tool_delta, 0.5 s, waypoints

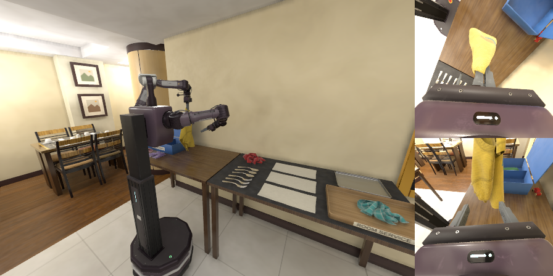R -46 324 1470, -85 42 31, 34 0 94, 69. L -196 135 1559, 0 100 0, 9 0 100, 2. Base. Camera 656, -1 26 96, 100 3 0

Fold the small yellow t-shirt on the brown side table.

R518531523519500492491 L500501500500500526498 B500500500
